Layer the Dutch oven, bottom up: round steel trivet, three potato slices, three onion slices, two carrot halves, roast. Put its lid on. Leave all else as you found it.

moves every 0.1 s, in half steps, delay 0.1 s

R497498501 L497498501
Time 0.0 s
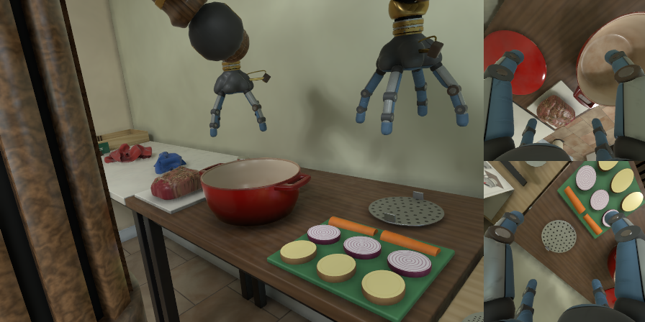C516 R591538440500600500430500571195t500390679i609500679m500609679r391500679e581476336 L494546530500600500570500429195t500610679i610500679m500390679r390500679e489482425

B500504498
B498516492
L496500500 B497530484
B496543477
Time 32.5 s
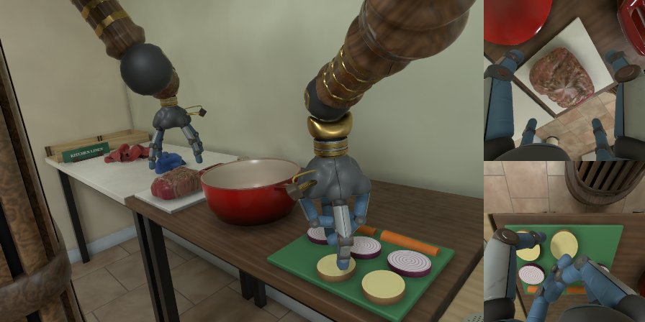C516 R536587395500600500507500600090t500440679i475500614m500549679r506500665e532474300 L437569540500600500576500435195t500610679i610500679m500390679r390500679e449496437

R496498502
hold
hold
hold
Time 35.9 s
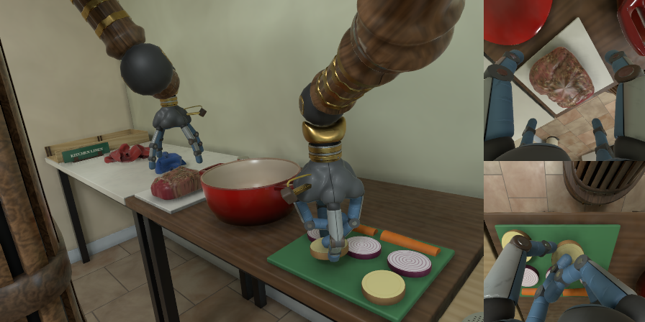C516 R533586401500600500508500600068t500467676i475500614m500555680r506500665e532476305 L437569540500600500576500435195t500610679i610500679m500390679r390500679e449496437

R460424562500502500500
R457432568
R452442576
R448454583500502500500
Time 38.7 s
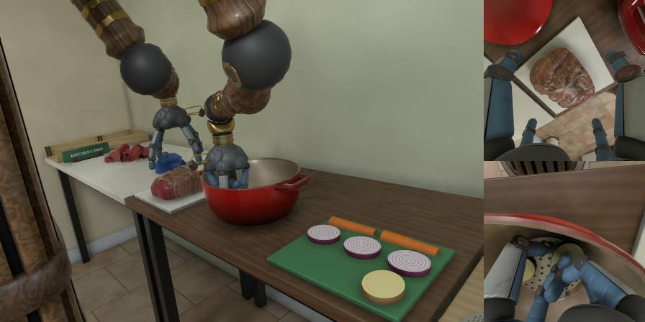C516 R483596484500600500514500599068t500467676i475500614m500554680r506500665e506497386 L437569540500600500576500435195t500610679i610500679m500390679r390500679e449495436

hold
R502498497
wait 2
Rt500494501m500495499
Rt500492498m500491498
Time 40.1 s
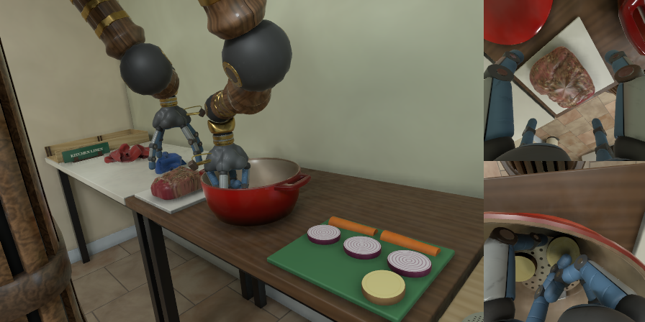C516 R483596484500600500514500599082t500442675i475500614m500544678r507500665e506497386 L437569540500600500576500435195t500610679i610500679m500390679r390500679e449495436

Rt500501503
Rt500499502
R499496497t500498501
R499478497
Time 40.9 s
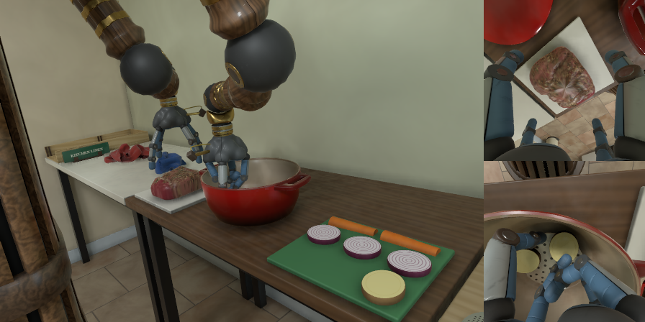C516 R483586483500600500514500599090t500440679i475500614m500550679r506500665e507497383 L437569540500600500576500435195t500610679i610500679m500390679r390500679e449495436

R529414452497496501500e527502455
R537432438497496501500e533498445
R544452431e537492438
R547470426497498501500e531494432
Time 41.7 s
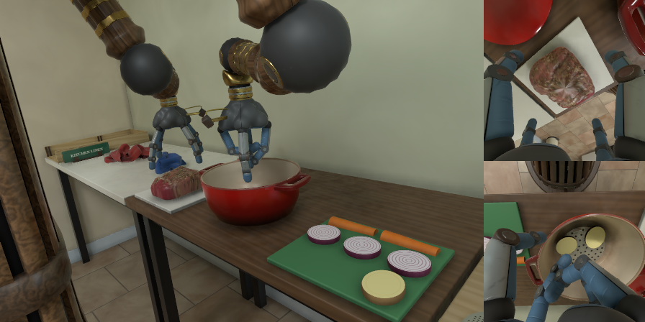C516 R500563457500600501509499600090t500440679i475500614m500550679r507500665e520497354 L437569540500600500576500435195t500610679i610500679m500390679r390500679e449496437

R555502412497496501500
R556504410497496501500
R557506408497496501500
R557510408497496501500
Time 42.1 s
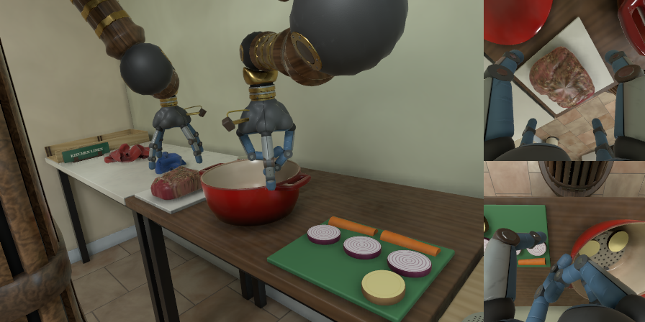C516 R512564438500600501506499600090t500440679i475500614m500550679r506500665e526491334 L437569540500600500576500435195t500610679i610500679m500390679r390500679e449495437

R556516410498496499500
R553520411498496499500
R552524413497496501500
R554528414499496502500
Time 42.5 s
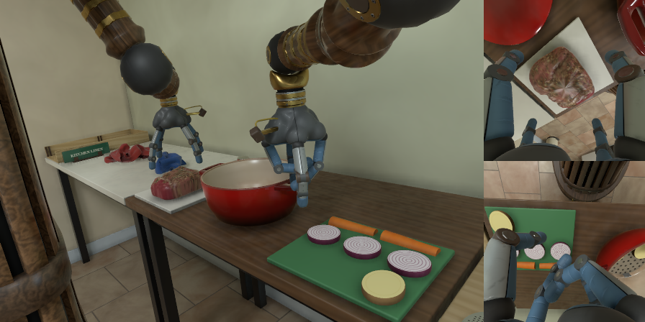C516 R525567418500600501503499600090t500440679i475500614m500550679r507500665e531482315 L437569540500600500576500435195t500610679i610500679m500390679r390500679e449495437

R553534415
R552538417498496499500
R548540419498496499500
R550540420500496500500e492476455
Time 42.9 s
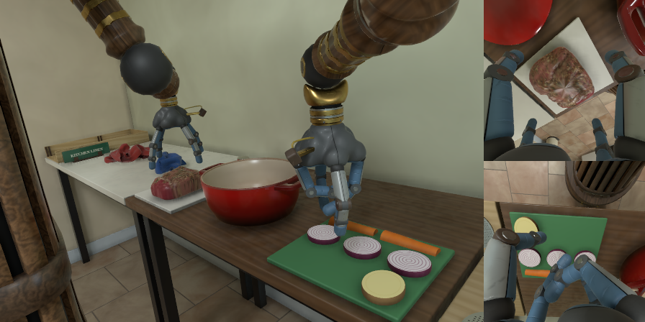C516 R538575399500600500500500600090t500440679i475500614m500550679r506500665e532473300 L437569540500600500576500435195t500610679i610500679m500390679r390500679e449495437

R548540424
R542538430500498500500
R530528446
R521516466498498499500
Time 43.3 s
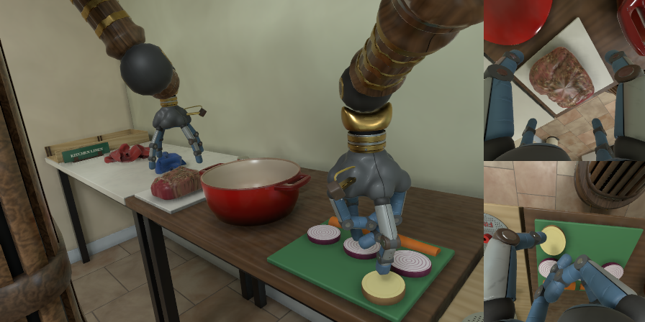C516 R549585382500600500497500600090t500440679i475500614m500550679r506500665e530468290 L437569540500600500576500435195t500610679i610500679m500390679r390500679e449496437

R508506486
R499500497
hold
hold
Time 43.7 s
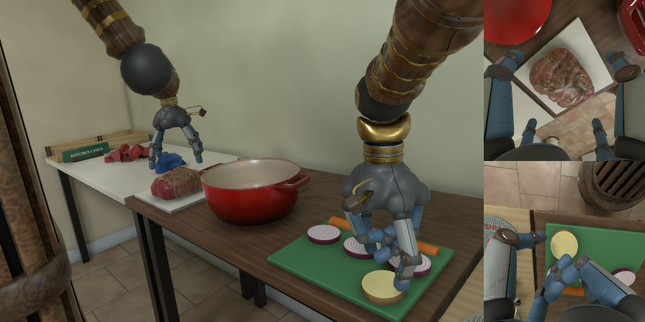C516 R552587377500600500496500600090t500440679i475500614m500550679r506500665e530467289 L437569540500600500576500435195t500610679i610500679m500390679r390500679e449496437

hold
hold
R496498502
hold
R496498502
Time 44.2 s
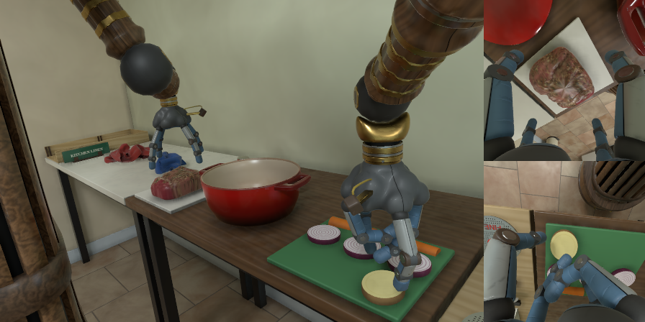C516 R552587377500600499496501600090t500440679i475500614m500550679r507500665e530467289 L437569540500600500576500435195t500610679i610500679m500390679r390500679e449496437

hold
hold
R497500501
R497512501
R496526500503500499500
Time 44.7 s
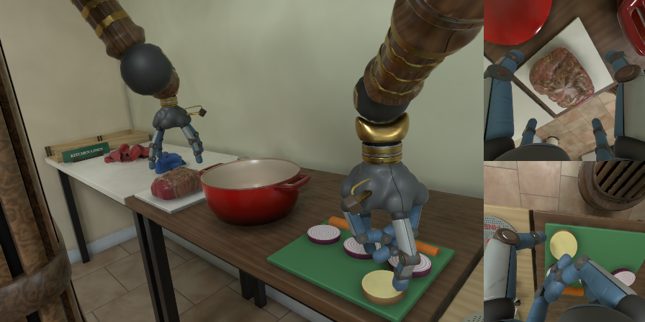C516 R552588378500600499496501600090t500440679i475500614m500550679r506500665e530467289 L437569540500600500576500435195t500610679i610500679m500390679r390500679e449496437

R496534500
R497534501
R497526501
R497518501
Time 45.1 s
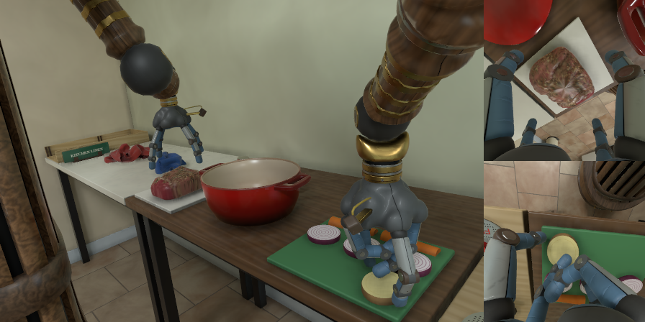C516 R551595378500600501496499600090t500440679i475500614m500550679r506500665e528470291 L437569540500600500576500435195t500610679i610500679m500390679r390500679e449496437

R497508501
hold
R498498499
hold
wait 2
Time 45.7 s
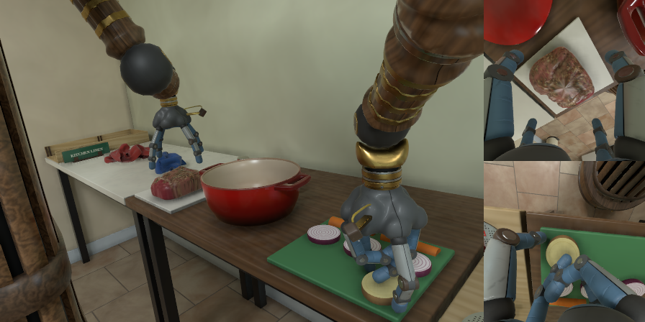C516 R551597378500600501496499600090t500440679i475500614m500550679r506500665e528471292 L437569540500600500576500435195t500610679i610500679m500390679r390500679e449496437

Rt500510502
hold
Rt500511501
Rt500513499
hold
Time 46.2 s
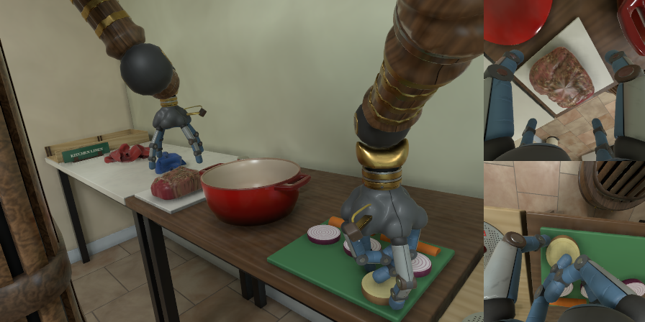C516 R551597378500600501496499600079t500451680i475500614m500550679r506500665e528471292 L437569540500600500576500435195t500610679i610500679m500390679r390500679e449496437

hold
Rt500505499
Rt500507497m500498499
Rt500509496m500497499
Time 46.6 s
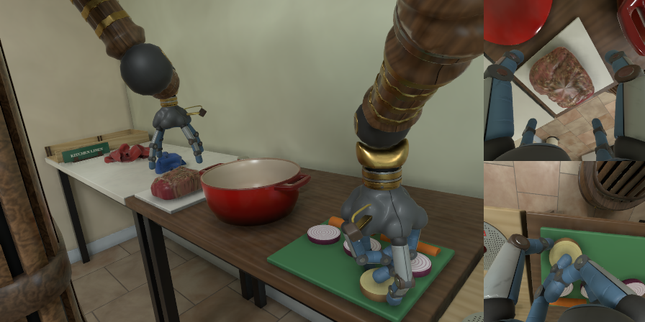C516 R551597378500600501496499600073t500459680i475500614m500551679r506500665e528471292 L437569540500600500576500435195t500610679i610500679m500390679r390500679e449496437

Rt500510495m500495499
Rt500509495m500492498
Rt500507497m500489498
R497496501
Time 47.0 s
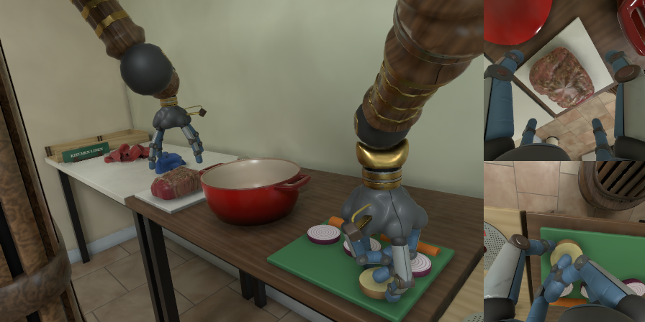C516 R551597378500600501496499600070t500464676i475500614m500553679r506500665e528471292 L437569540500600500576500435195t500610679i610500679m500390679r390500679e449496437

R496488507
R493474515
R483458532500494500500
R476448551500488500500
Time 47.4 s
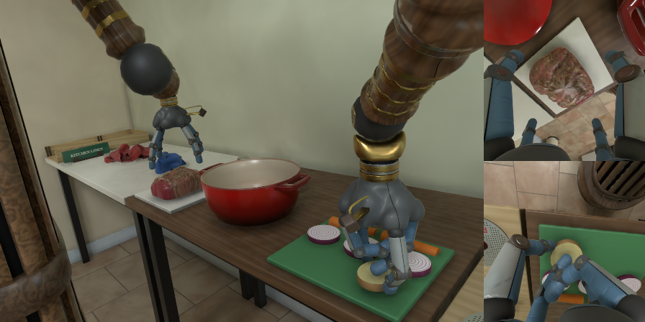C516 R551593380500600501496499600069t500463677i475500614m500552679r506500665e529471292 L437569540500600500576500435195t500610679i610500679m500390679r390500679e449496437

R469442568498482499500
R465440577498480499500
R464440583500480500500
R462444587500478500500
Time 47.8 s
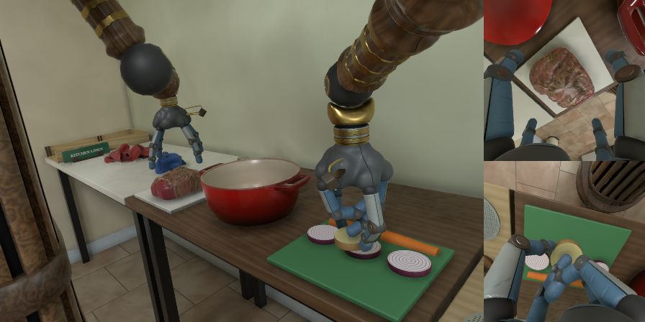C516 R544581395501600500482500598069t500463677i475500614m500552679r507500665e535469298 L437569540500600500576500435195t500610679i610500679m500390679r390500679e449496437

R461448589500478500500
R460452590500480500500
R459458592500480500500
R458464594502478501500
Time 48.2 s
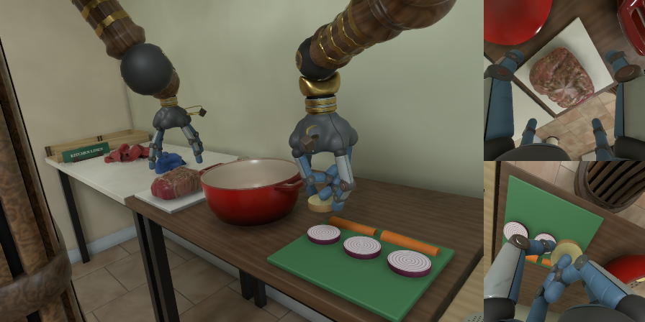C516 R536569415500600500466500594069t500463677i475500614m500552679r507500665e543471313 L437569540500600500576500435195t500610679i610500679m500390679r390500679e449496436

R460470595502478501500
R459476596500478500500
R456484597500478500500
R456488597501480498500
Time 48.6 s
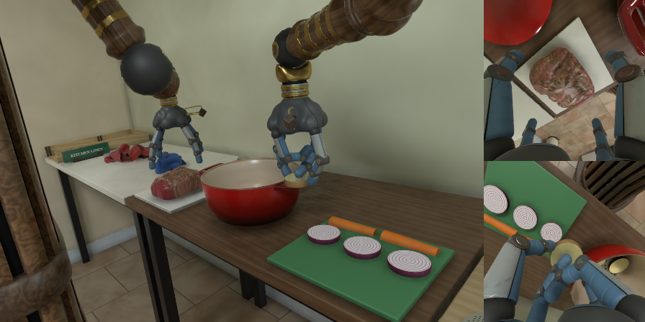C516 R527564437500600500450500587069t500463677i475500614m500552679r506500665e547473334 L437569540500600500576500435195t500610679i610500679m500390679r390500679e449496436

R458492598503480499500
R458496598502478501500
R458500598503478499500
R458504598503480499500
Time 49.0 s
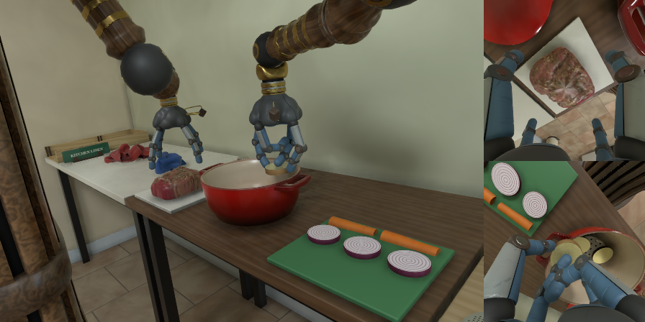C516 R517563459499600499437500577069t500463677i475500614m500552679r506500665e547475358 L437569540500600500576500435195t500610679i610500679m500390679r390500679e449496436

R459514596503480499500
R462528591503478499500e474492601
R466548580503478499500e468494593
R471566569503480499500e459502580
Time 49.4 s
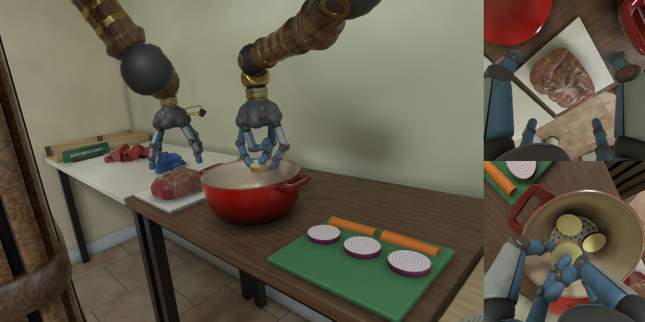C516 R508568480500600499425500566069t500463677i475500614m500552679r506500665e542474382 L437569540500600500576500435195t500610679i610500679m500390679r390500679e449496436

R480584549503480499500e453510563
R489592531504480500500e454516545
R495582513504488500500e460518527
R501564503e469516516
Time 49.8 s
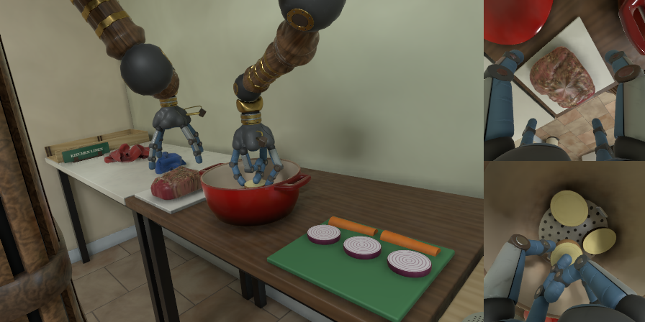C516 R503587491499600499416500554069t500463677i475500614m500552679r506500665e531475398 L437569540500600500576500435195t500610679i610500679m500390679r390500679e449496436

R504544498504500498500
R503526495
R502510497
hold
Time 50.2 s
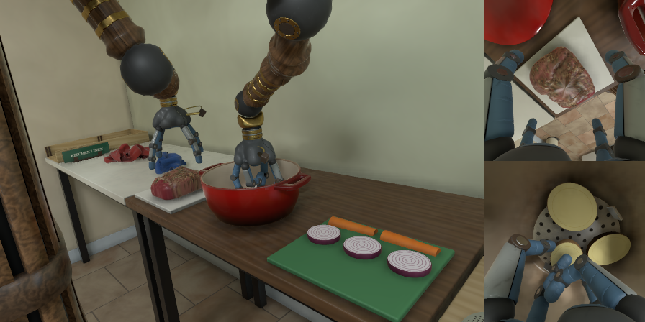C516 R504596491500600500415500553069t500463677i475500614m500552679r506500665e526478400 L437569540500600500576500435195t500610679i610500679m500390679r390500679e449496436

R501498498
hold
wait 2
R500498496
hold
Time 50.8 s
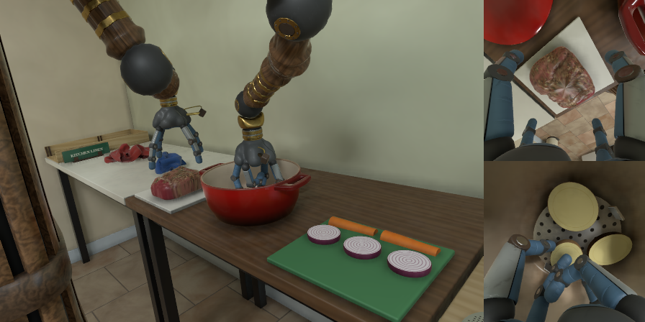C516 R504596491500600500415500553069t500463677i475500614m500552679r506500665e526478400 L437569540500600500576500435195t500610679i610500679m500390679r390500679e449496436

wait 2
Rt500489500m500496499
Rt500491499m500494498
Rt500493498m500493498
Rt500490499m500497499
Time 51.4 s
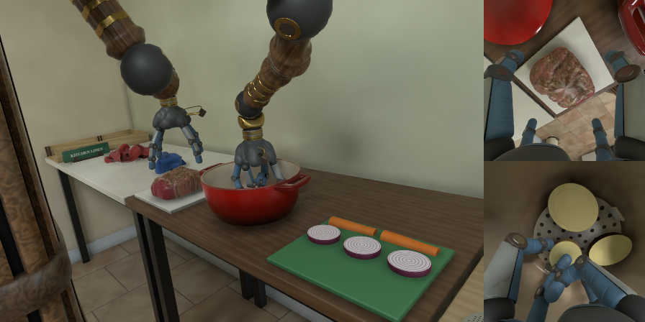C516 R504596491500600500415500553073t500456677i475500614m500549679r506500665e526478400 L437569540500600500576500435195t500610679i610500679m500390679r390500679e449496436

Rt500490501m500501500
Rt500492502m500504501
Rt500496502
Rt500497502m500502501
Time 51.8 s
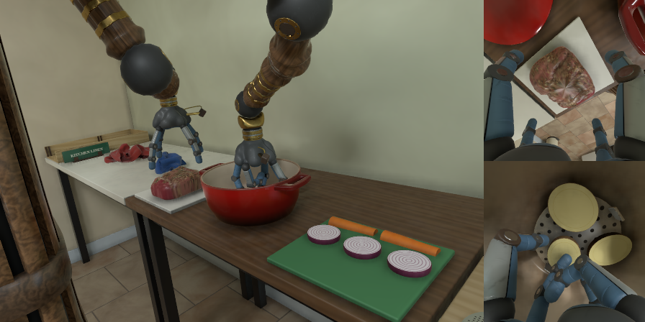C516 R504596491500600500415500553082t500446677i475500614m500548678r506500665e526478400 L437569540500600500576500435195t500610679i610500679m500390679r390500679e449496436

Rt500496501
hold
hold
R499480497t500499500
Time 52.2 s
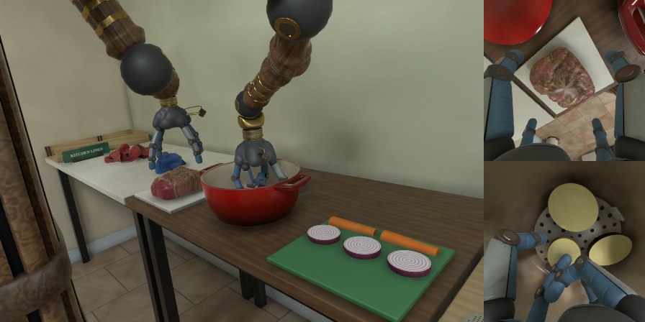C516 R504596491500600500415500553089t500442678i475500614m500550679r506500665e526478400 L437569540500600500576500435195t500610679i610500679m500390679r390500679e449496436

R500458496
R504434493500508500500
R504416489500516500500e537482478
R510410476499522502500e543482467
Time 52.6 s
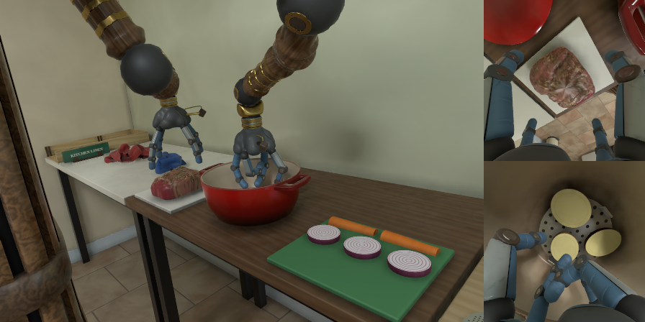C516 R505585490500600501418500557089t500441678i475500614m500550679r507500665e530477397 L437569540500600500576500435195t500610679i610500679m500390679r390500679e449496436

R518412462499526502500t500499501e541486455
R527422446499528502500
R534438432497528501500
R541458420497528501500
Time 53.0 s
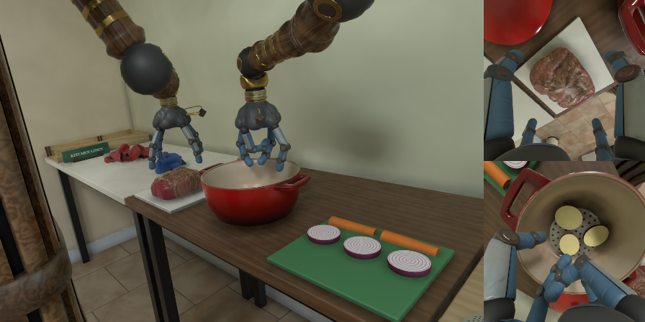C516 R510566481500600501431499572090t500440679i475500614m500550679r507500665e540474385 L437569540500600500576500435195t500610679i610500679m500390679r390500679e449495436

R544472415497528501500e523506411
R546486411497528501500e518504408
R549496410498528499500e512506407
R547502409497528501500e504506407
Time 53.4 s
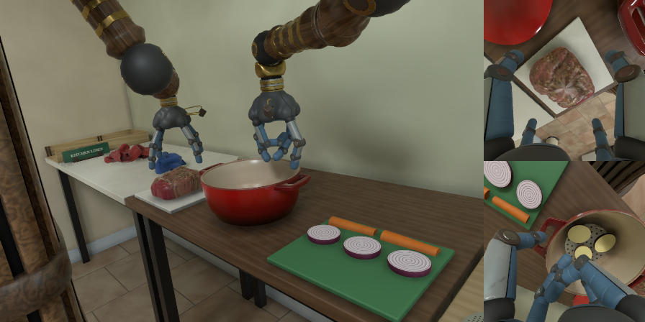C516 R520561463500600501448499585090t500440679i475500614m500550679r506500665e545476364 L437569540500600500576500435195t500610679i610500679m500390679r390500679e449495436

R547506409497528501500
R546516411497528501500
R543530416497528501500
R538548425498528499500
